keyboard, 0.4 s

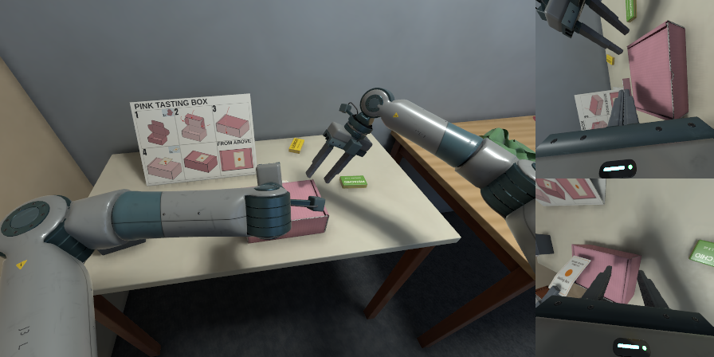R 153 498 555, -46 88 -6, 88 47 13, 60. L 12 435 453, 6 56 82, 10 82 -57, 0. Base. Camera 624, -1 68 74, 100 1 0

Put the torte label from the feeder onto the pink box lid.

L> d28 f2 w5 e1 x1
